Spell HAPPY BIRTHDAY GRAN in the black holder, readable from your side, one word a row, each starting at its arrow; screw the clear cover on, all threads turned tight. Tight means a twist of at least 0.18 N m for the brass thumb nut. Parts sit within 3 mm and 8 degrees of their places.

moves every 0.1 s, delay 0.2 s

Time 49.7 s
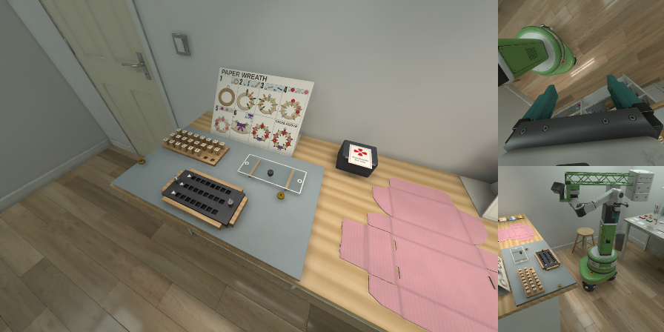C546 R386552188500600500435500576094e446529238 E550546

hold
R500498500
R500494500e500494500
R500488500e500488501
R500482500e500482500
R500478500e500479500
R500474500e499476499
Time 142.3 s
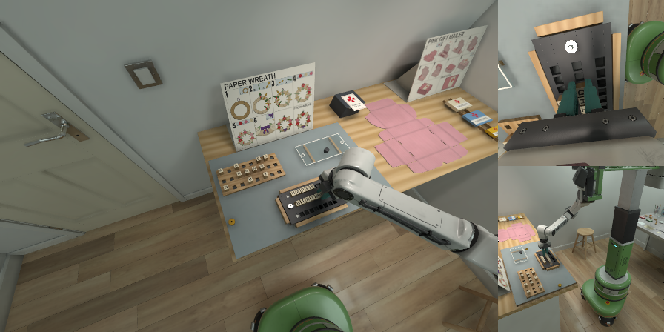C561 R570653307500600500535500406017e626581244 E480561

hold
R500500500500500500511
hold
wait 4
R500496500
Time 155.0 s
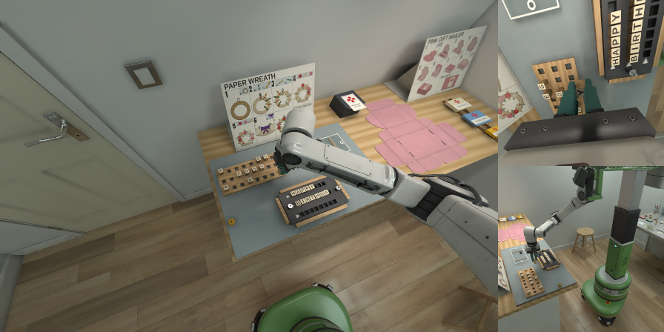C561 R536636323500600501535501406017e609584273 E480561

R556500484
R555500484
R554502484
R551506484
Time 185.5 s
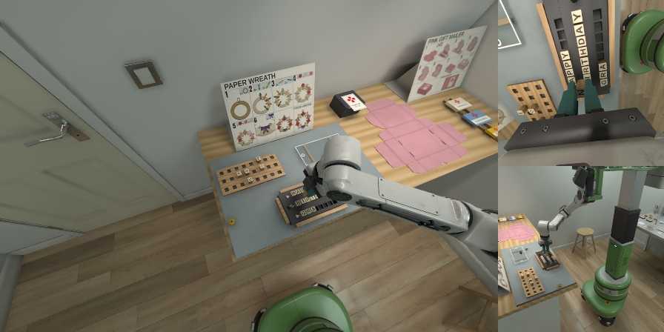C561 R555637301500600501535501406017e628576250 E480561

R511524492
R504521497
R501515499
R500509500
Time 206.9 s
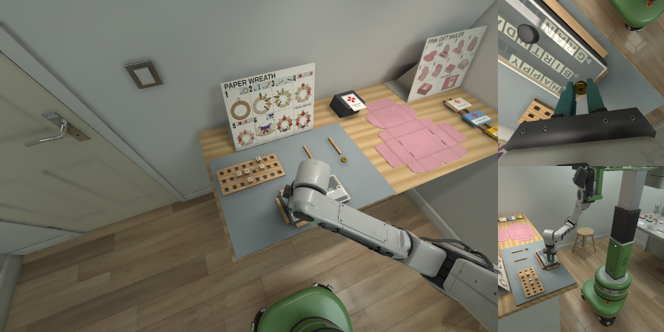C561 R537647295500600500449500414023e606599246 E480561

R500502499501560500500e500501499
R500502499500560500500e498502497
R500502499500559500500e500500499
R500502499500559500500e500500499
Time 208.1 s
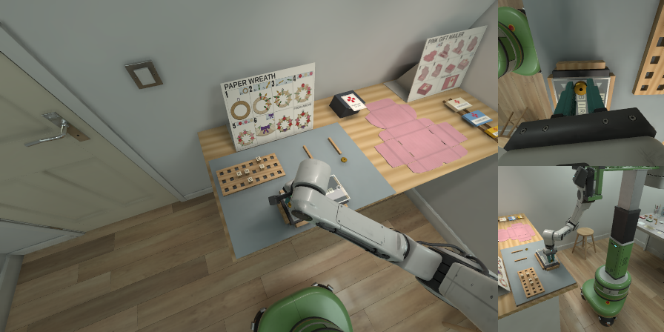C561 R537648295500600500453500588023e604600244 E480561

hold
R500502499500500500510
hold
hold
hold
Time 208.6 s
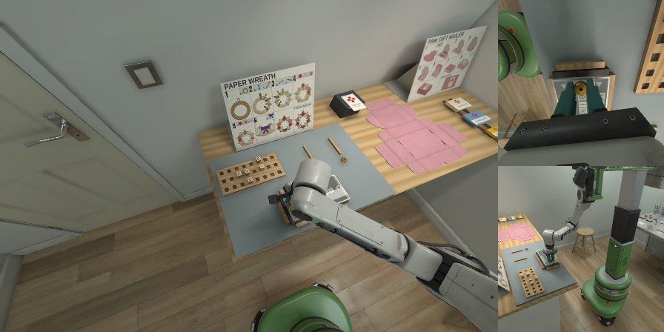C561 R537648295500600500454500589023e604600244 E480561

hold
hold
R501499500500493500500
R500499500500480500500
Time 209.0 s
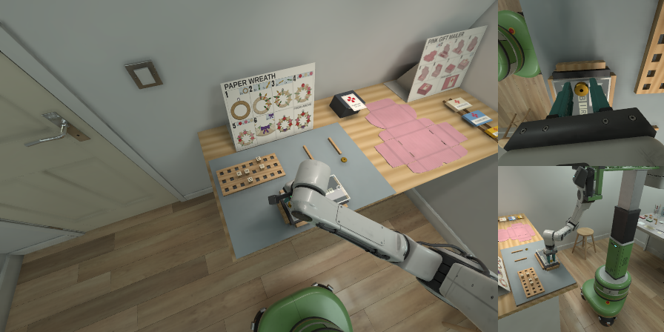C561 R537648295500600500454500589033e604600244 E480561

R500500500500465500500
R500500500500452500500
R500500500500445500500
R500499500500442500500
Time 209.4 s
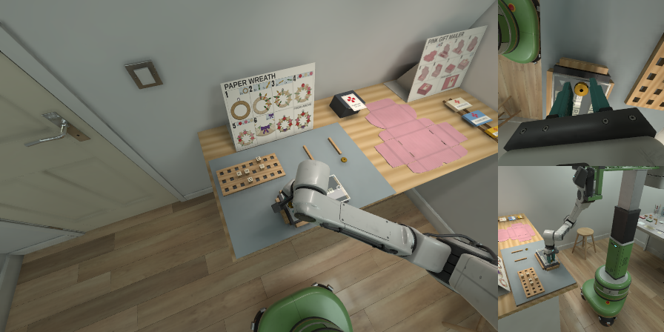C561 R537648295500600500420500560033e611593252 E480561

R500499500500442500500
R500499501500442500500
R500500501499442500500
R500500500499441500500
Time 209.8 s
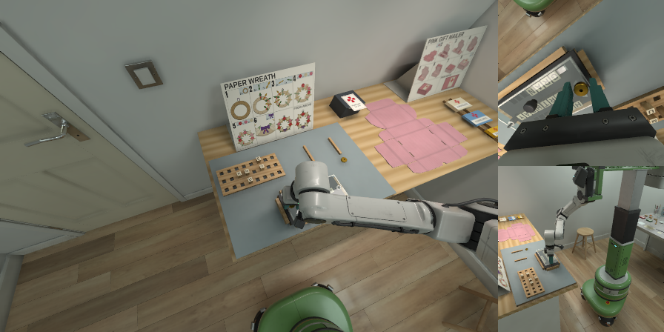C561 R537648295500600500402501482033e617578269 E480561

R500500500500441500500e499458540
R500499500500442500500
R500499500499442500500
R500499500499442500500
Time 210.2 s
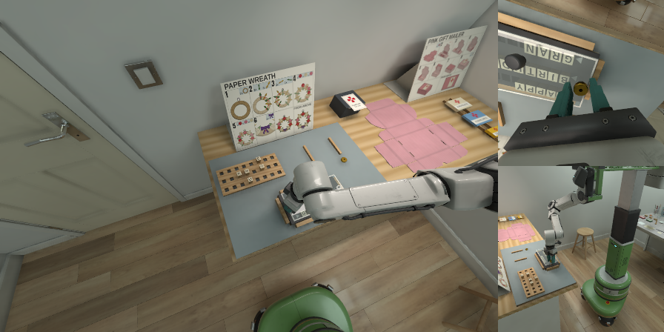C561 R537648295500600501448501415033e617561285 E480561

R500500500500441500500
R500500500500441500500e487474521
R500500500500442500500e494488509
R500499500500442500500e498497502
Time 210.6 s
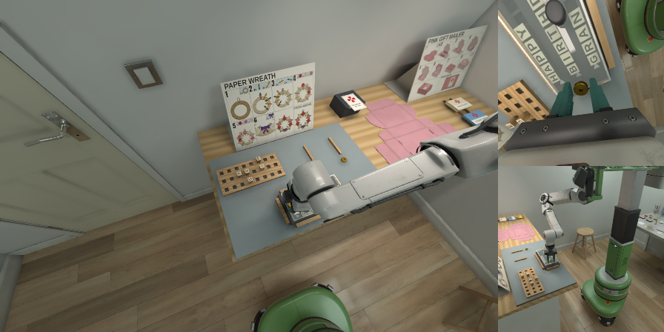C561 R537648295500600500529500404033e611546297 E480561

R500499500500442500500e498499501
R500500500500441500500e498499501
R500500500500441499500e500499501
R500500500500441499500e499500501
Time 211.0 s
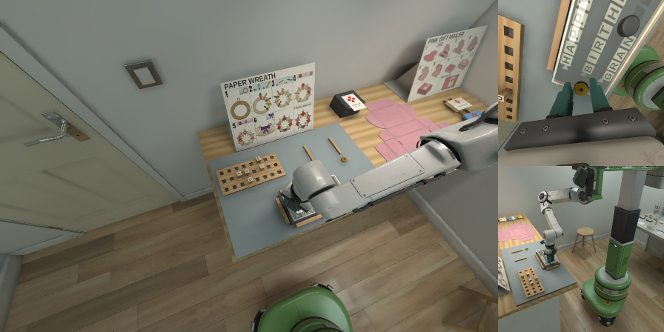C561 R537648295500600500590500457033e610545298 E480561

R500500500500441500500e499498501
R500500500499441500500e501501499
R500499500500442499500e502503498
R500499500500442500500e501501499
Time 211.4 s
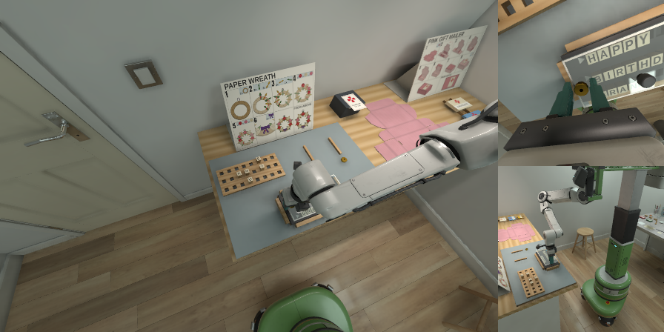C561 R537648295500600500592500539033e610545298 E480561

R500499500500447500500e503504496
R500500500500456500500e502502498
R500500499500471500500
R500500500500486500500
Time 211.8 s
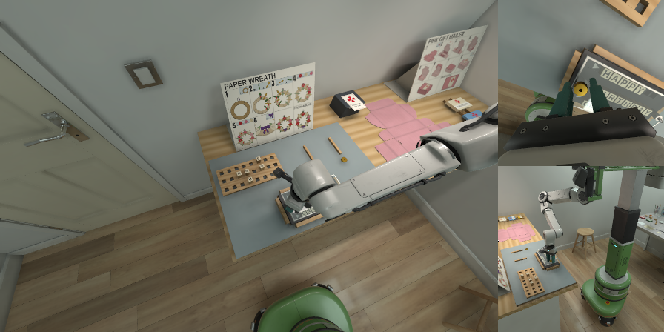C561 R537648295500600500542500591033e611546297 E480561

hold
hold
hold
R500500500500500500476
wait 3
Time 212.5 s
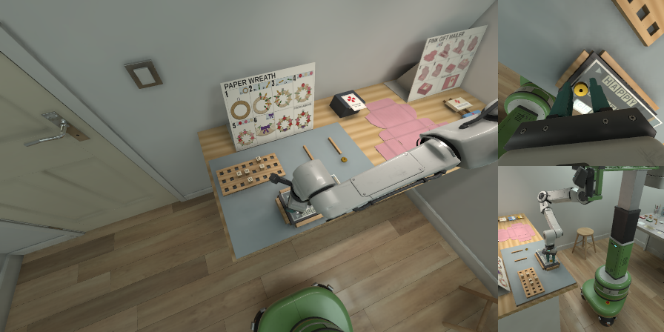C561 R537648295500600500530500595033e610544299 E480561

hold
hold
hold
hold
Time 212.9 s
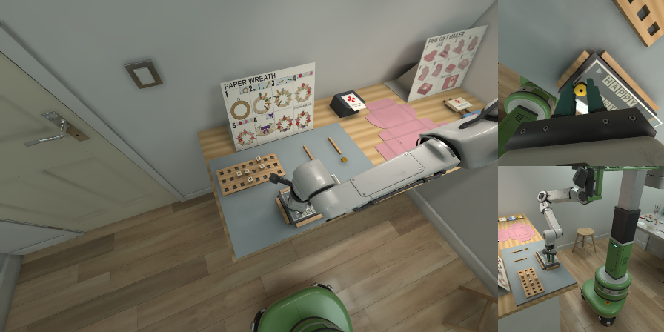C561 R537648295500600500530500595023e610544299 E480561

R501499500500507500500e504507494
R501499500500520500500
R501499500500535500500
R500499500500548500500e515533472
R500499499500556500500
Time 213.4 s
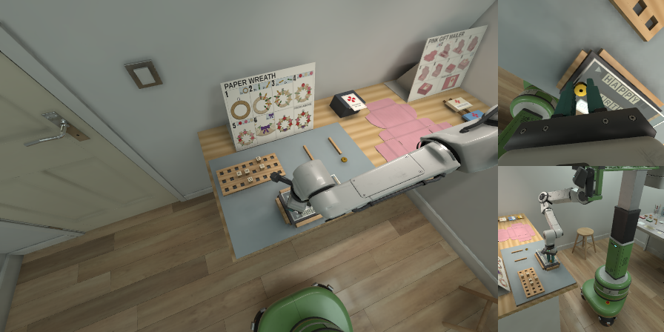C561 R537648295500600500547500588023e613550294 E480561

R500499499500558500500
R500499499500558500500e507541463
R500499500500558500500
R499499500500559500500
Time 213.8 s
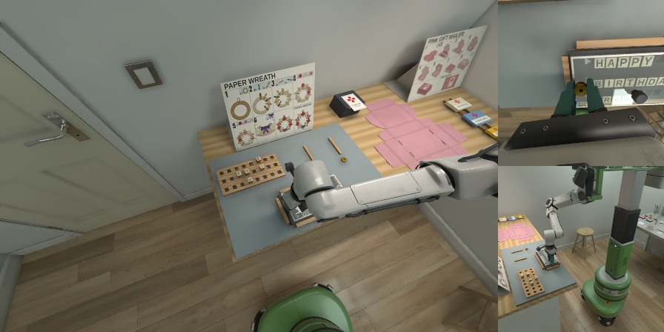C561 R537648295500600500596500529023e618566280 E480561

R499499500500559500500e494540460
R499499499501559500500
R499499499501558500500e486539459
R499499499500558500500
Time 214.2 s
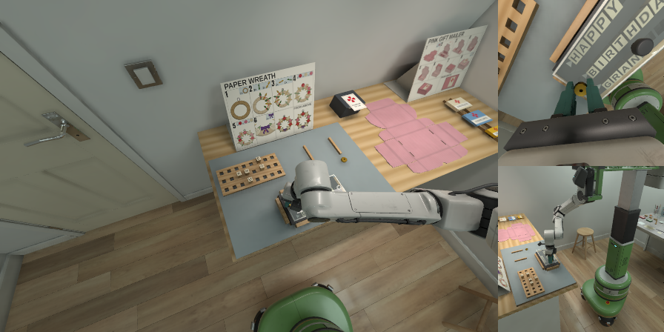C561 R537648295500600500585500448023e616582264 E480561

R499499499500558501500e477536460
R499499499501559500500
R499499500501559500500e483519479
R499499500501558500500e494506494
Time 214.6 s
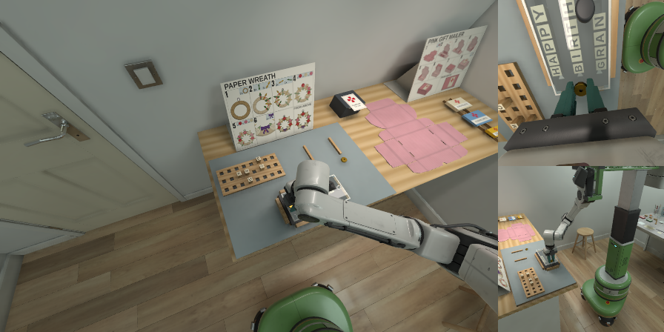C561 R537648295500600500519500402023e607597248 E480561

R499499500501558500500e499501499
R499499500501559500500e498502497
R499499500501559500500e500500500
R499499501501558500500e501500501
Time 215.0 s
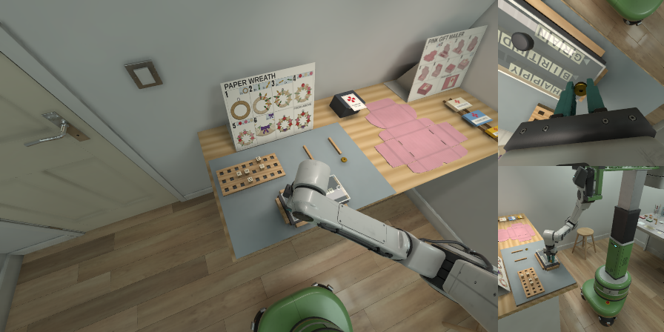C561 R537648295500600499440500420023e605599245 E480561

R499499501501558500500e501500501
R500499501501559500500e501499500
R500499500501559499500e500500499
R500499500501559499500e498502498
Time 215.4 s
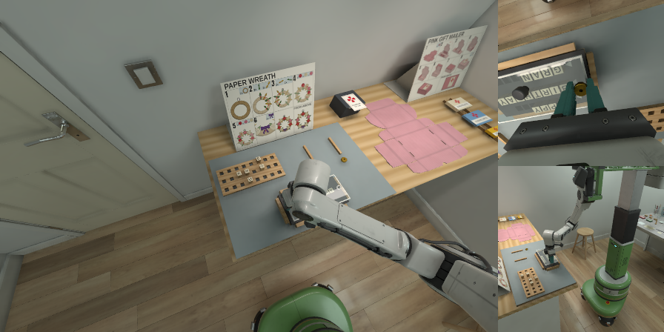C561 R537648295500600499400500491023e606599245 E480561

R500499500501559499500e501500500
R501499500501553500500e502498502
R501499500501544500500e502498502
R501499500500529499500e500500500
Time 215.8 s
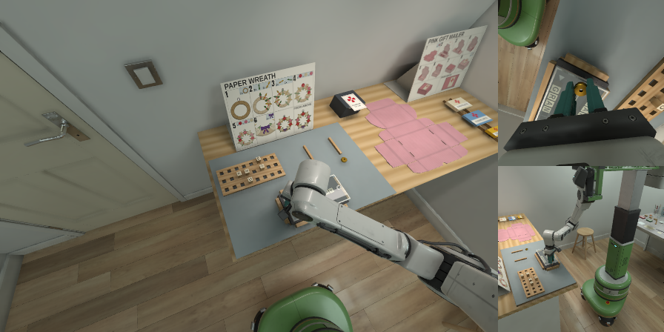C561 R537648295500600500426500568023e606599245 E480561

R501499500500514499500
hold
hold
R501499500500500500510
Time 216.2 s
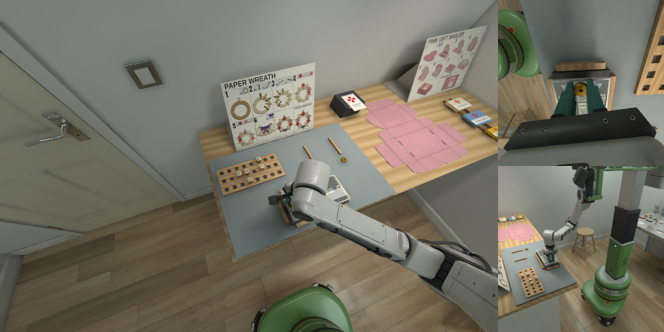C561 R537648295500600500454500589023e605599245 E480561

hold
hold
hold
hold
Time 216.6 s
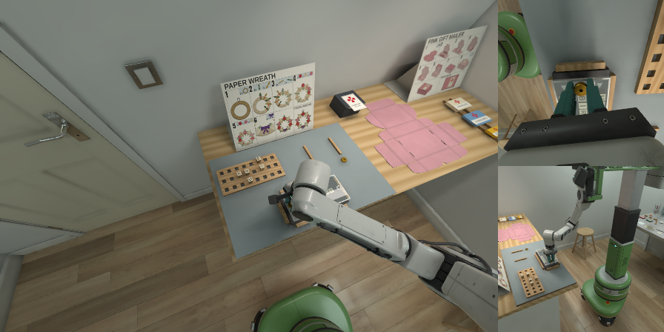C561 R537648295499600500455500589025e605599245 E480561

hold
R500500499500497500500
R500500500500487500500
R500499500500473500500
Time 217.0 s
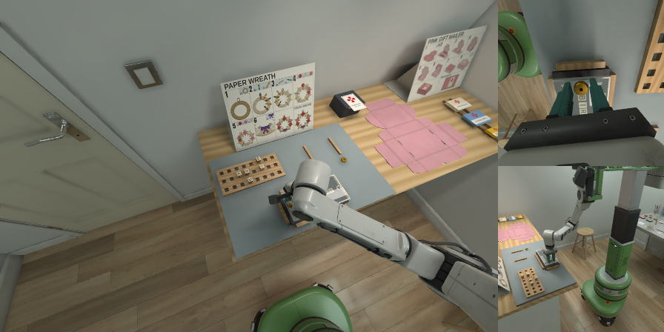C561 R537648295500600500454500589033e606599245 E480561

R500499500500458500500
R500500500500448500500
R500500500500443500500
R499499500500441500500
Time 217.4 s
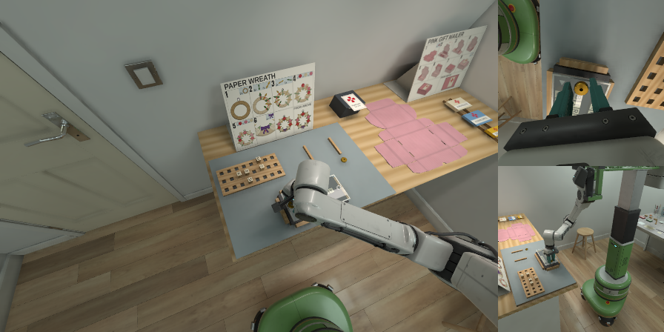C561 R537648295500600500420500560033e612591255 E480561

R499499500500441500500
R500499500500442500500
R500500500499442500500e505458541
R500500500499442500500
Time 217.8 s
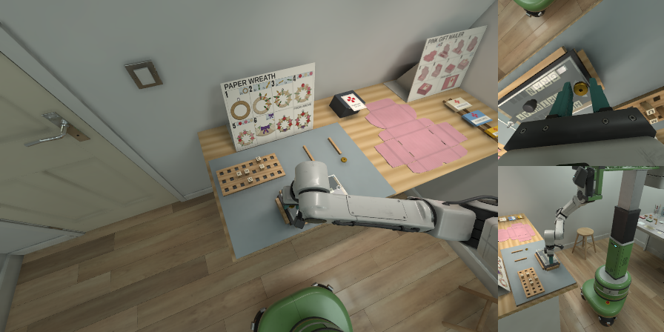C561 R537648295500600500402501481033e618575272 E480561

R500499501500441500500
R500499500500441500500
R500499500499442500500
R500500500499442500500
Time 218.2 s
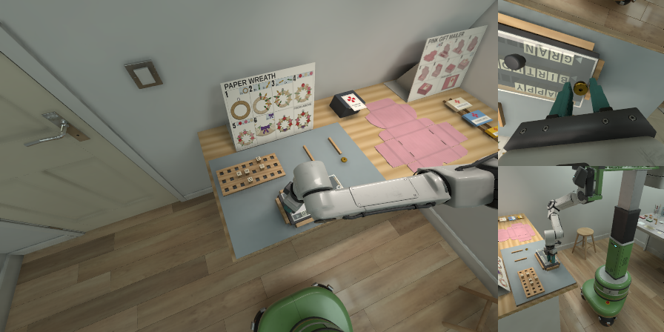C561 R537648295500600501448501414033e616558288 E480561

R500500501500442500500e488471523
R500500500500442500500e493486511
R500499500500441500500e498494504
R500499500500441500500e499498501
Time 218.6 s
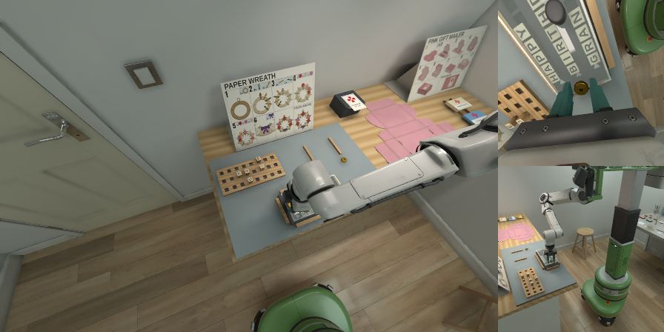C561 R537648295500600500528500404033e611547297 E480561

R500499500500441500500e498499501
R500500500500442500500e498499501
R500500500500442499500e499500501
R500500500500441499500e499500501
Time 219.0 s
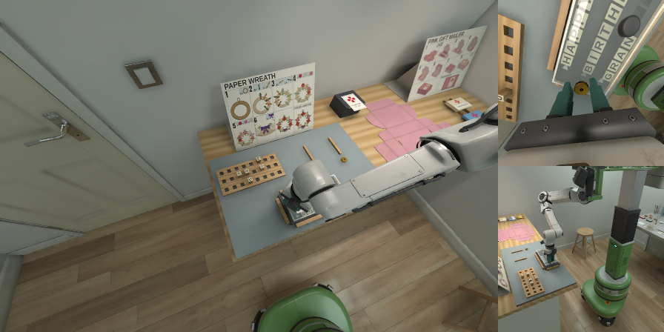C561 R537648295500600500590500457033e611545298 E480561

R500500499500441500500e499497502
R500500500500441500500e501499500
R500499500500441500500e501502498
R500499500500443500500e501502498
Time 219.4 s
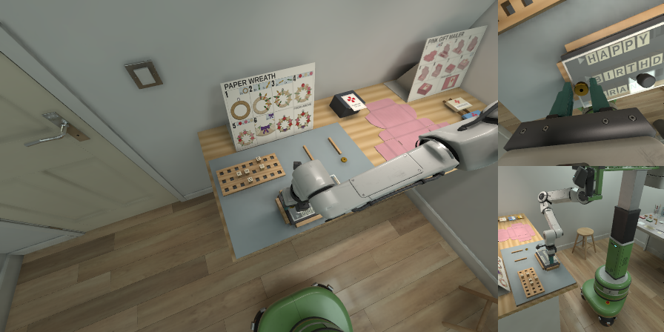C561 R537648295500600500592500538033e610545298 E480561

R500500500500452500500e501501499
R500500500500463500500e497497503
R500500500500479499500
R500499500500492499500
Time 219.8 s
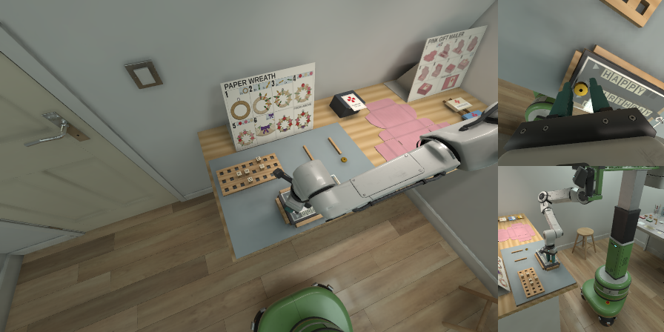C561 R537648295499600500542500591033e610545298 E480561

hold
hold
R500500499500500501476
hold
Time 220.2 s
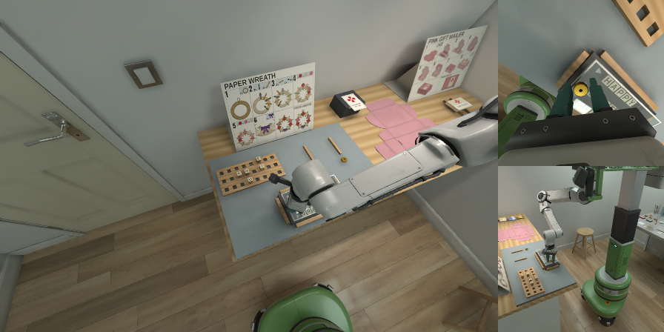C561 R537648295500600500530500595033e609544300 E480561

R501500500500500500500
hold
hold
hold
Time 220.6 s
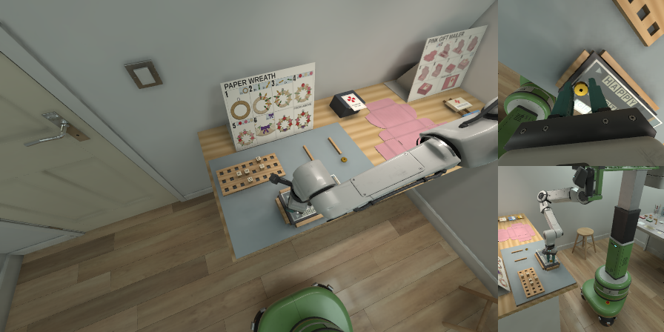C561 R537648295500600500530500595024e609544299 E480561

R500499500500507500500
R500500500500520500500
R500500500500535500500e514525480
R500500500500548500500
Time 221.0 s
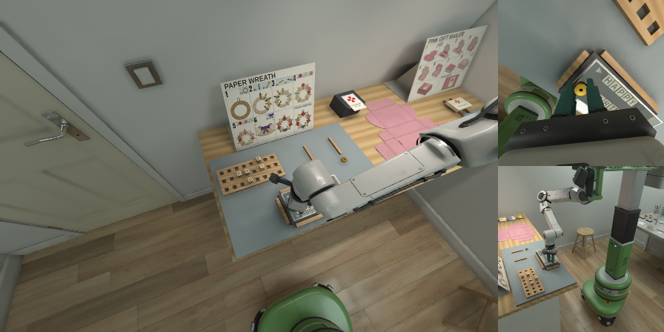C561 R537648295500600500537500593023e611546298 E480561

R500500500500556500500
R500500500500558500500e513541463
R500500500500558500500
R500500499500559500500
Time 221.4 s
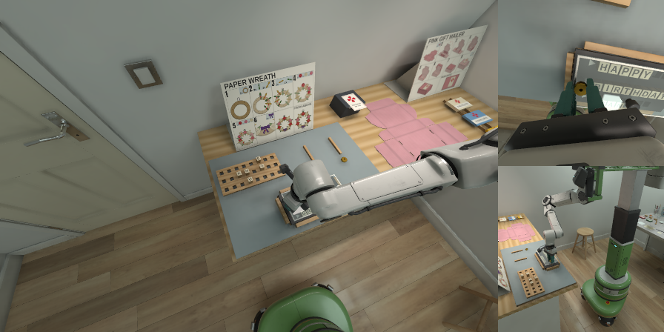C561 R537648295500600500588500548023e617560285 E480561

R500500499501559500500e500542460
R500500499501559500500
R499499499500558500500
R499500500500558501500e487539460
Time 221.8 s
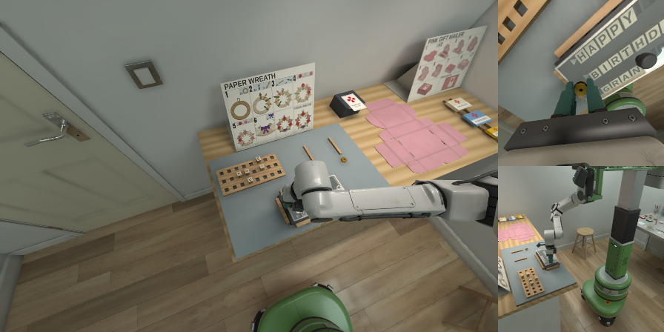C561 R537648295500600500594500467023e618578269 E480561

R499499500500558501500
R499499500501559501500e478537459
R499499499501559500500
R499499499501558500500e481521474
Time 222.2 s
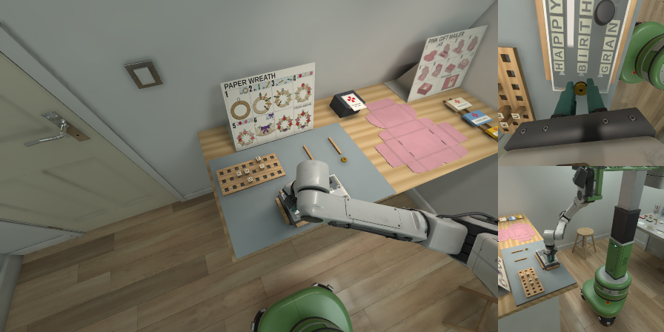C561 R537648295500600500539500408023e611593253 E480561

R499499500501558500500e491509488
R499499500501558500500e496504495
R499499500501559500500e501500500
R499499500501559500500e502499501
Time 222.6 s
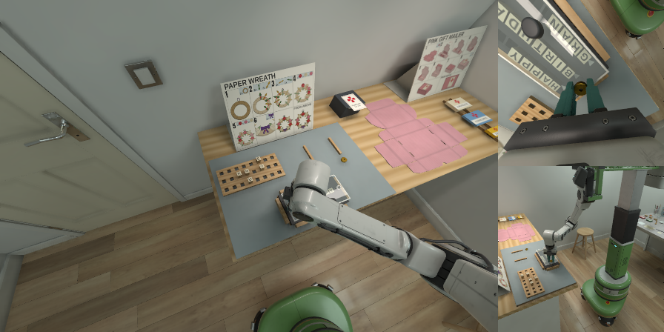C561 R537648295500600499458500409023e605599245 E480561

R499499500501558500500e500500500
R499499500501558500500e501499501
R499499500501559500500e501499501
R499499500501559500500e499501499
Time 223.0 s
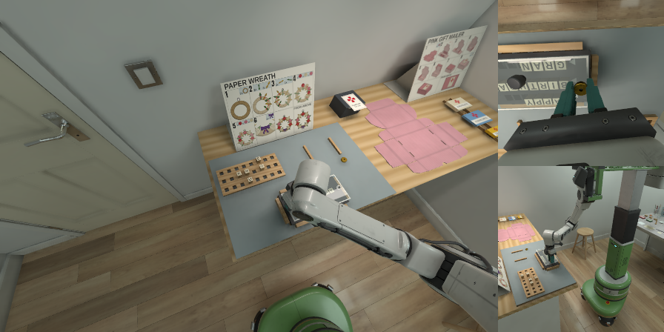C561 R537648295500600499404500471023e606599245 E480561

R499499500501559499500e498502499
R500499500501559499500e500500500
R500499500501553500500e501499501
R500499500501543500500e501499502
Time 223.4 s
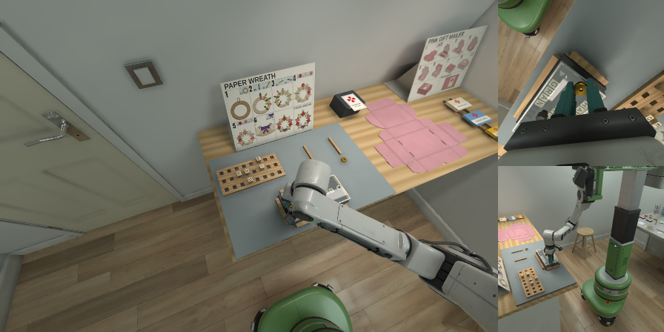C561 R537648295500600500414500552023e605599245 E480561

R500499500500529500500e502498503
R500499500500514500500
hold
hold
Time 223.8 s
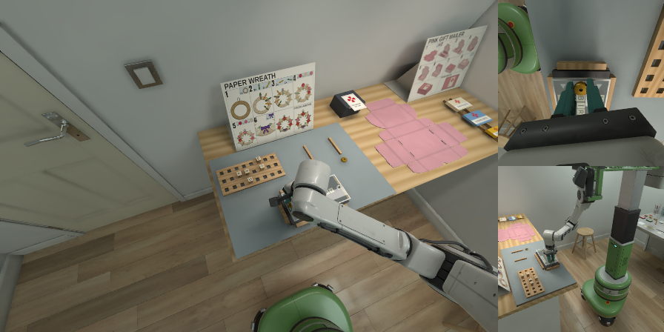C561 R537648295500600500453500588023e606599246 E480561

hold
hold
hold
R500498500
hold
hold
R500498500500500500510
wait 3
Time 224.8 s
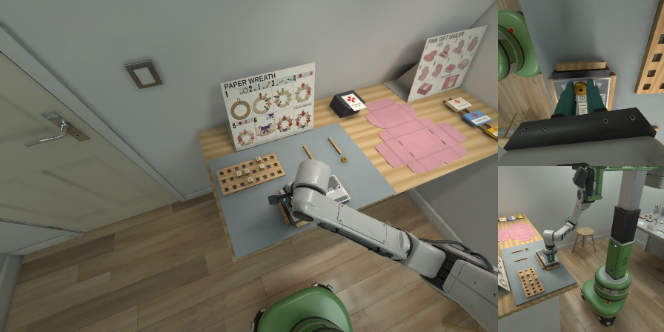C561 R537648295500600500454500589024e606599246 E480561

hold
hold
R500500499500493500500
R500500500500481500500
R500500500500465500500
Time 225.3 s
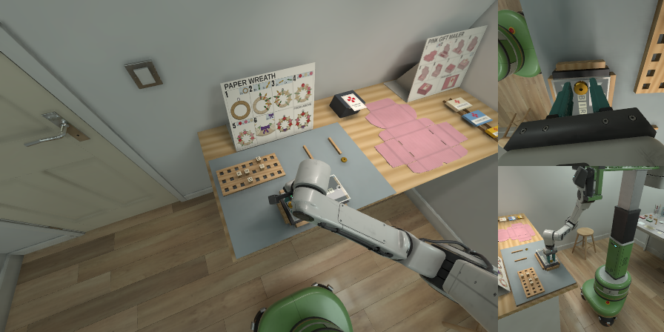C561 R537648295500600500453500588033e606598246 E480561

R501499500500452500500
R501499500500445500500
R500499500500442500500e519461542
R499500500500441500500
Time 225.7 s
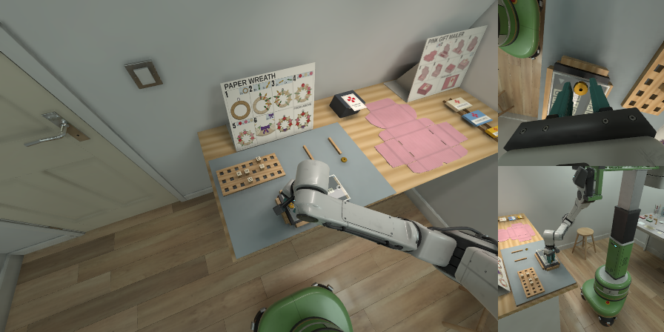C561 R537648295500600500414500552033e614588258 E480561

R500500500499441500500
R500500500499442500500
R500499500500442500500
R500499500500442500500
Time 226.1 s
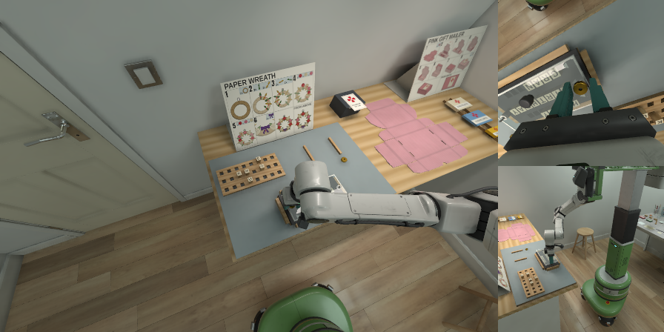C561 R537648295501600500404500471033e618572275 E480561

R500499500499442500500e492457538
R500500501499442500500
R500500501500441500500
R500500500500441500500e485467527
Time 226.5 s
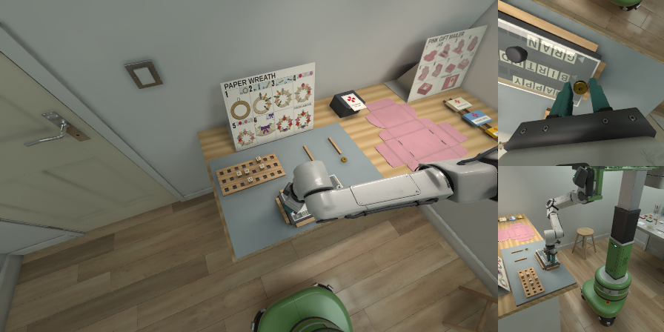C561 R537648295500600500457500410033e615555290 E480561

R500499500500442500500e490480516
R500499500499442500500e496492506
R500499499500442500500e499498501
R500499500500441500500e499498501
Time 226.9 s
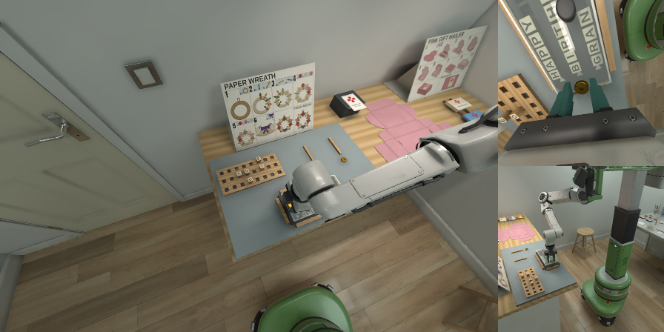C561 R537648295500600500538500408033e611546298 E480561

R500500500500441500500e499498501
R500500500500441499500e501502499
R500500500500441499500e502503498
R500500499500442500500e501501499
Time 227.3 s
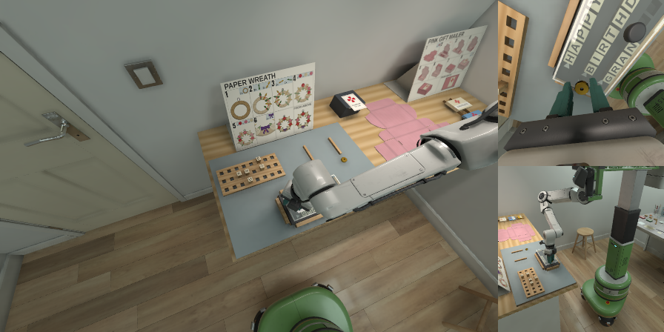C561 R537648295500600500594500467033e610545298 E480561

R500499500500442500500e499498501
R500499500500441500500e499498501
R500500500500441500500e500498501
R500500500500447500500e500500500
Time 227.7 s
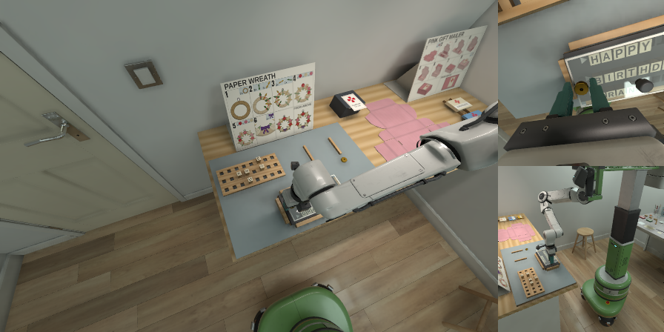C561 R537648295500600500588500548033e610545298 E480561

R500500500500456499500e498499502
R500499500500471499500
R500500500500486500500
hold
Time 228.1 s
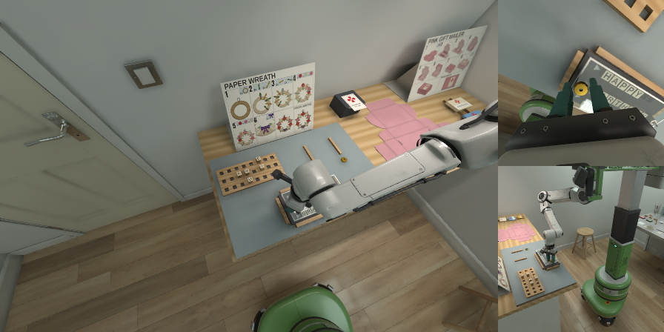C561 R537648295500600500537500593033e609544299 E480561

hold
hold
R500499500500500500476
hold
hold
